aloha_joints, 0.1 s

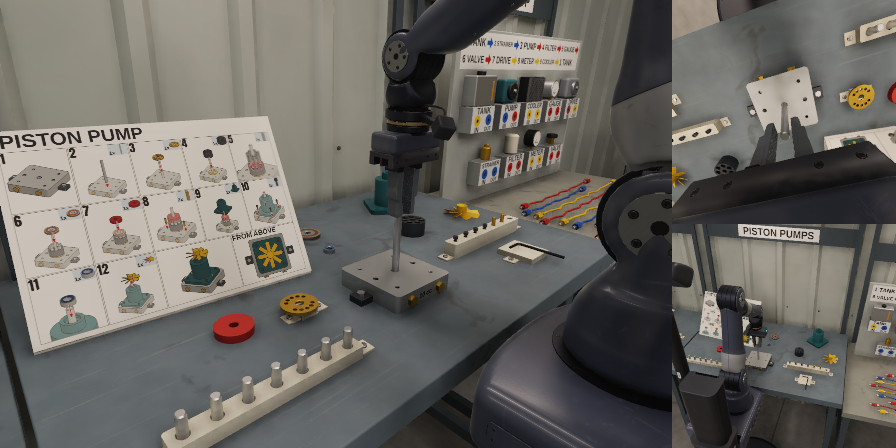R joints -1 16 107 0 56 1, 401 8 144, 2 0 -100, -1 100 0, 22. Torso joints 524. Base. Camera -19 519 352, 70 -62 -34, -66 -75 1
[-0.021, 0.283, 1.868, 0.002, 0.973, 0.010, 0.20, 0.524, 0.000, 0.000, 0.000]

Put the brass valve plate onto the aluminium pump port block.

[-0.022, 0.229, 1.819, 0.002, 1.077, 0.012, 0.20, 0.524, 0.000, 0.000, 0.000]
